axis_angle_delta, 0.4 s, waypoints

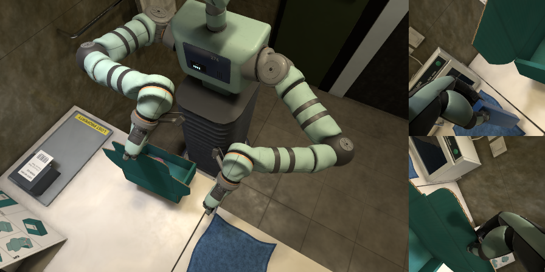R 514 9 1164, 4 -34 -94, 100 8 1, 0, tips 13 34 104, 18 44 105, 3 44 104. L 498 246 1014, 1 0 -100, -99 14 -1, 10, tips 13 -26 105, 19 -49 105, 4 -49 105. Base. Camera 656 327 1757, -42 -26 -87, -50 87 -2

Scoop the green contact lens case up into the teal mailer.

right position: -1.1 1.2 0.1; rotation: 0.01 0.02 1.00 12.9; thumb: 0.3 2.6 -1.4; index: -0.2 -1.8 -1.0; middle: 0.1 -0.7 -0.4
left position: -0.4 0.5 0.1; rotation: -0.20 0.75 0.63 0.8; gripper: 0.0; thumb: 0.2 -1.8 -0.6; index: -0.2 1.3 -0.5; middle: 0.0 0.5 -0.2
base: 0.0 0.0 0.0
